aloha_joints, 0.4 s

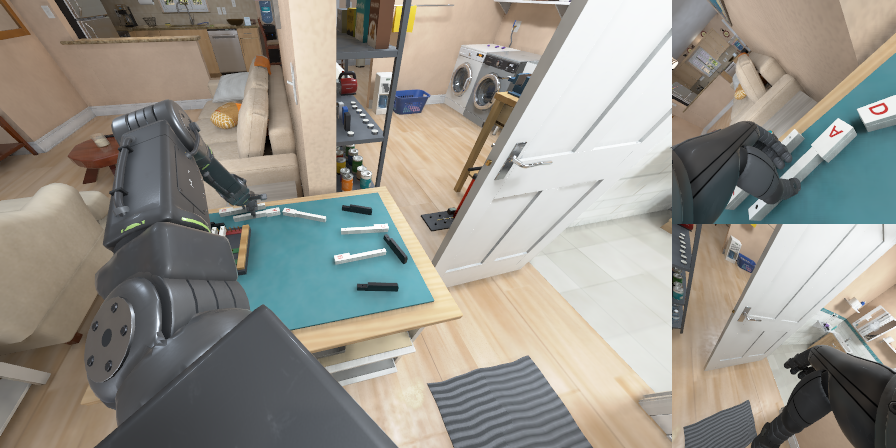R joints 162 31 -135 76 -54 76 -151, 518 -216 1413, 0 0 -100, 100 0 0, 81, tips 13 -10 103, 18 89 104, 3 90 105, -11 90 102, -24 88 86. L joints -55 115 -20 75 20 -7 144, 369 698 858, 0 0 -100, -58 -81 0, 20, tips 12 -23 104, 18 -56 105, 3 -56 106, -10 -56 102, -24 -57 91. Torso joints 762. Base. Head 42 46. Camera 113 56 1433, 52 46 -72, 67 -74 0
[-0.954, 2.014, -0.356, 1.314, 0.353, -0.130, 2.508, 0.25, 0.012, -0.023, 0.104, 0.018, -0.056, 0.105, 0.003, -0.056, 0.106, -0.010, -0.056, 0.102, -0.024, -0.057, 0.091, 2.822, 0.535, -2.351, 1.327, -0.948, 1.325, -2.636, 1.00, 0.013, -0.010, 0.103, 0.018, 0.089, 0.104, 0.003, 0.090, 0.105, -0.011, 0.090, 0.102, -0.024, 0.088, 0.086, 0.762, 0.000, 0.000, 0.000, 0.731, 0.802]

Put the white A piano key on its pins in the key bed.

[-1.085, 2.086, -0.328, 1.281, 0.480, -0.132, 2.578, 0.21, 0.012, -0.025, 0.104, 0.018, -0.053, 0.105, 0.003, -0.052, 0.106, -0.010, -0.053, 0.102, -0.024, -0.054, 0.091, 2.823, 0.535, -2.351, 1.328, -0.948, 1.325, -2.635, 1.00, 0.013, -0.010, 0.103, 0.018, 0.089, 0.104, 0.003, 0.090, 0.105, -0.011, 0.090, 0.102, -0.024, 0.088, 0.086, 0.762, 0.000, 0.000, 0.000, 0.730, 0.802]
